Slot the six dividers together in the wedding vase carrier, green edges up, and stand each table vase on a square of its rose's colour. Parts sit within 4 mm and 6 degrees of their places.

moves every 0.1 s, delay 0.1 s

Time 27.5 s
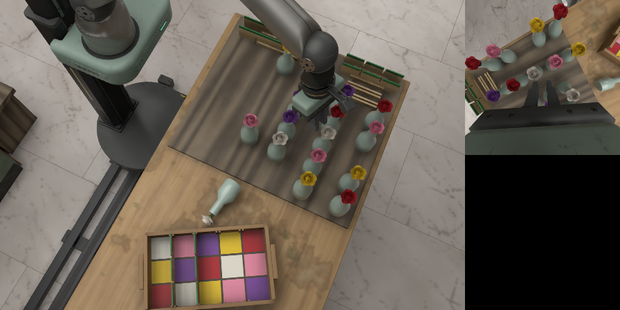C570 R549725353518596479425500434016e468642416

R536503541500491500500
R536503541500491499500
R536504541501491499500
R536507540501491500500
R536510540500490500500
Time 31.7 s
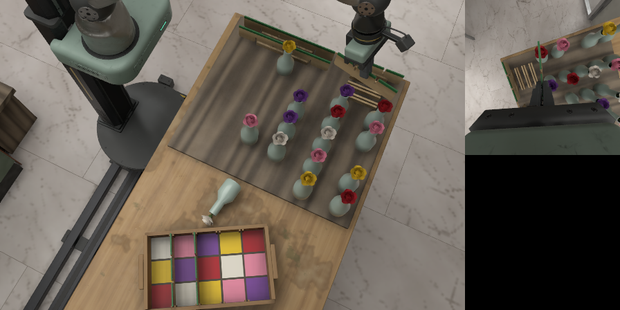C570 R574719379522596482436500423002e479650423

R466496457500509501500
R465498456500509501500
R466499456500509500500
R466501456500509500500
R466503457500509500500
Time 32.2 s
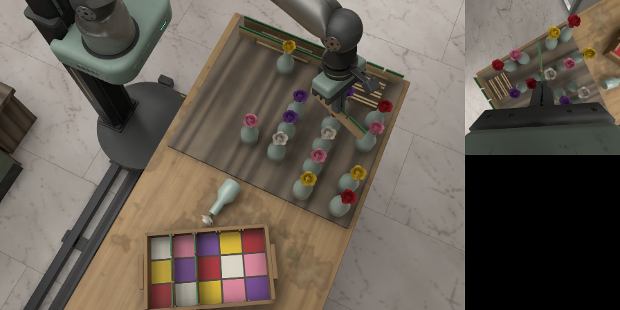C570 R555717354518596479423500436002e470644416

R466504457500509500500e494499488
R466505457500510500500
R466507457499510501500
R466509457499509501500
R466510458500509500500
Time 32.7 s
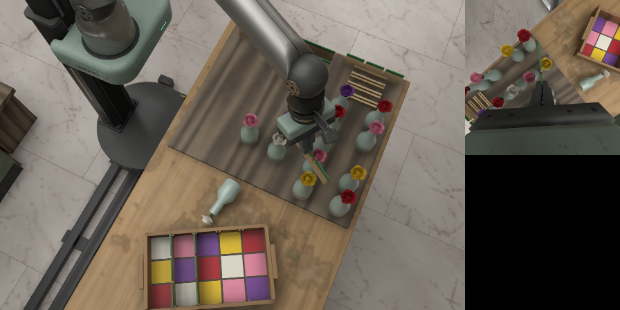C570 R536719331513596476413500451002e467643408

R466511458500509500500
R467513458500509500500
R468515458500509500500
R467516458500509500500
R467516459499509500500
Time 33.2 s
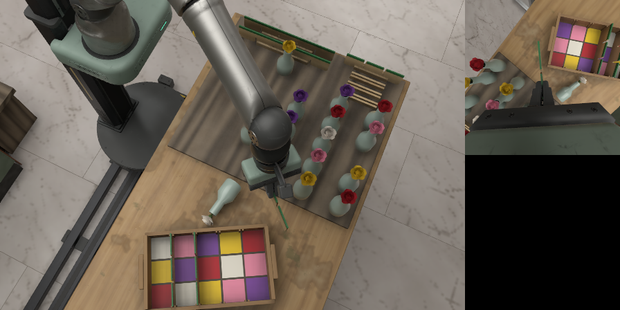C570 R517726307509596474406500467002e465647396

R468516459499509500500
R468518459500509500500
R468520459500509499500
R469522461500508499500
R471524465499508500500
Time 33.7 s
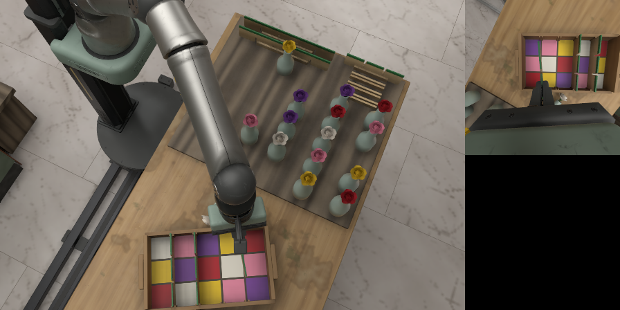C570 R499736284505596473401500484002e462656381

R480525476499506500500
R490522488500503500500
R497513496
hold
hold
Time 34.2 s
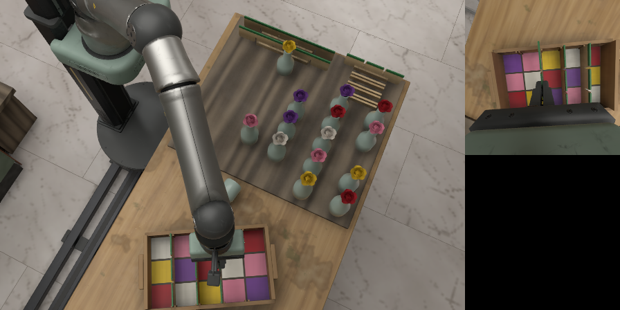C570 R490748273502596473400500493002e461665372

hold
R500502500
R500504501
R500507501
R500509500
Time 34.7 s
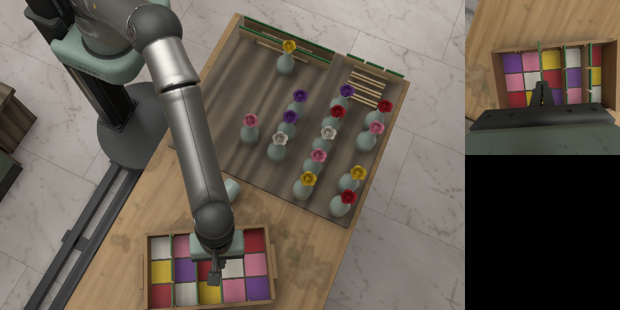C570 R490749273502596473400500493002e461665372

R500512500
R500514500
R501513500
R501511500
R500508500
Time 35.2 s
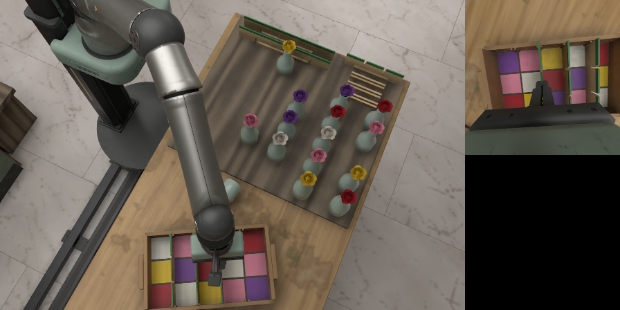C570 R490755274502596473400500493002e462667370

R500505500
hold
hold
R500501500500500500514
hold
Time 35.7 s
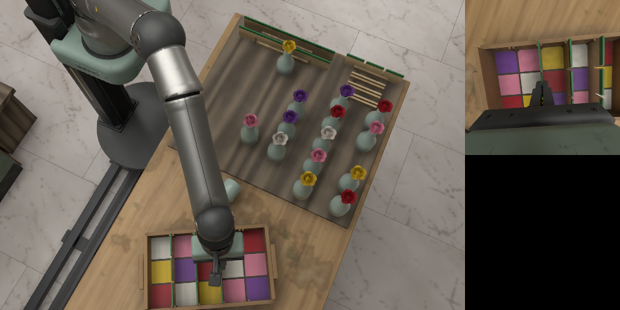C570 R490757274502596472400500493002e463668370

hold
hold
hold
hold
hold
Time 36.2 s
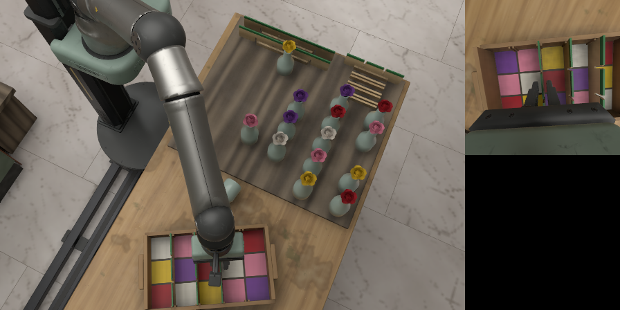C570 R490758274502596472400500493016e463668370

R500488501
R503476503500499500500
R512473516500496500500
R523478529500493500500
R530480537500491500500
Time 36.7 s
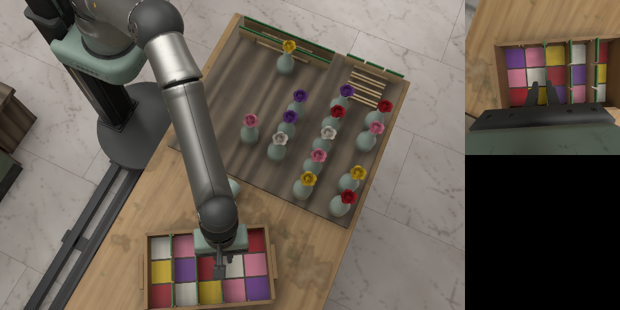C570 R493748278504596473401500489016e462664373

R531482539500491500500
R531483540501491500500e508482529
R532484541501491501500e508485529
R533485541500491501500
R532485541500491500500
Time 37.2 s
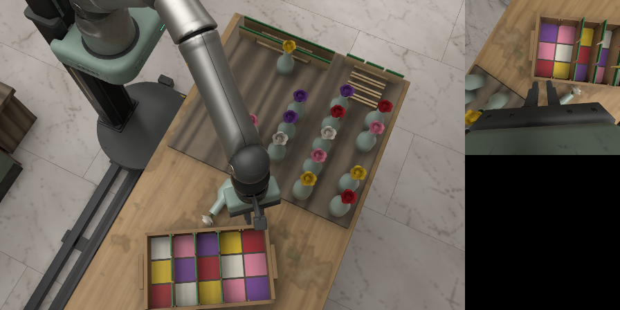C570 R511739300508596474404500471016e466652389

R532484541500491500500
R532485541500491500500
R532487541501491500500
R532488541501491500500
R533490542500491500500
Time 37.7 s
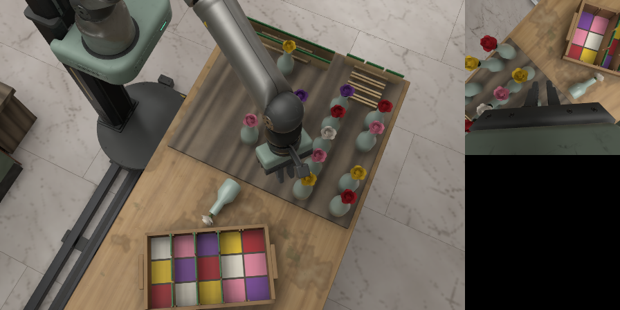C570 R529731323513596476411500455016e467646402

R533491543500491500500
R533492542500491500500
R533493542500491500500
R533495543500491500500
R533497543500491500500
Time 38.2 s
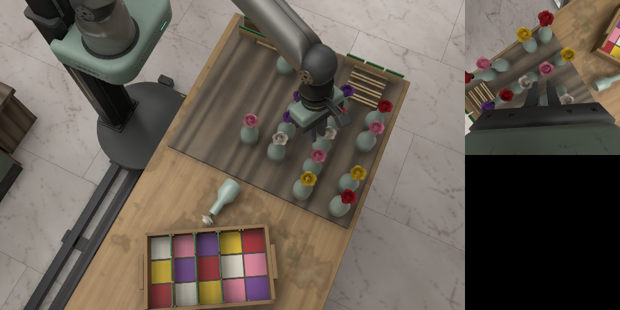C570 R548726346516596478420500440016e470644413

R533498542500491500500
R533499542500491500500
R533501543500491500500
R533502543500491500500
R533503542500491500500
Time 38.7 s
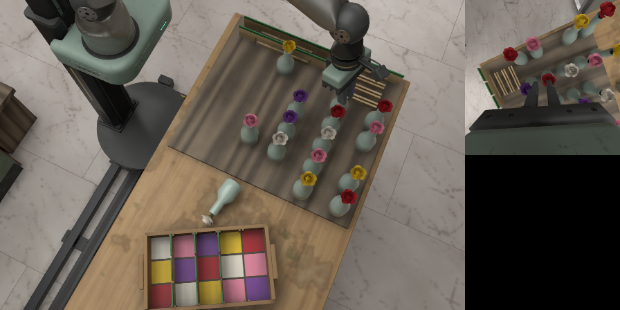C570 R566726370520596481431500427016e475647420

R533504543501491499500
R533507543501491499500
R533510542500491500500
R532515541500491500500
R530521538500491500500
